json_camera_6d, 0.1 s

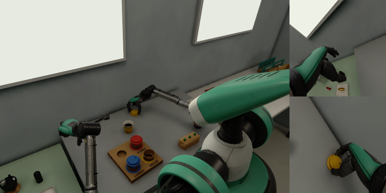R -72 101 1381, -4 84 54, -90 -27 35, 49, tips 15 12 125, 24 74 125, 6 77 125, -10 40 58, -21 40 53. L -324 176 894, -30 67 68, 72 62 -30, 80, tips 15 1 124, 24 -94 125, 7 -94 125, -10 -40 66, -22 -39 59. Base. Camera 852, 3 -84 -54
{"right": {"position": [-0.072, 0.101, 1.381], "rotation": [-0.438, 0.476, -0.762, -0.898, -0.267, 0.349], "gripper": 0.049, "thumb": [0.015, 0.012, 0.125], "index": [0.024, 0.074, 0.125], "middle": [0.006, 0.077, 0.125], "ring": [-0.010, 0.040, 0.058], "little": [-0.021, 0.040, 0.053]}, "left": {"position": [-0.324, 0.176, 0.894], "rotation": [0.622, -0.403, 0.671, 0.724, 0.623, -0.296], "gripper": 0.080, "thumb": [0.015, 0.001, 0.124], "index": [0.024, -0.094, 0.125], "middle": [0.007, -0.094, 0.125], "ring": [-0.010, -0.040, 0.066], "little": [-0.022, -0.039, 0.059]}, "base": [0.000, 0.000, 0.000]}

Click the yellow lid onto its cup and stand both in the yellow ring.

{"right": {"position": [-0.071, 0.105, 1.382], "rotation": [-0.438, 0.474, -0.764, -0.899, -0.253, 0.359], "gripper": 0.033, "thumb": [0.015, 0.026, 0.123], "index": [0.023, 0.068, 0.124], "middle": [0.006, 0.070, 0.124], "ring": [-0.010, 0.041, 0.057], "little": [-0.021, 0.041, 0.051]}, "left": {"position": [-0.324, 0.176, 0.895], "rotation": [0.622, -0.403, 0.672, 0.724, 0.623, -0.297], "gripper": 0.080, "thumb": [0.015, 0.001, 0.124], "index": [0.024, -0.094, 0.125], "middle": [0.007, -0.094, 0.125], "ring": [-0.010, -0.040, 0.065], "little": [-0.021, -0.038, 0.059]}, "base": [0.000, 0.000, 0.000]}
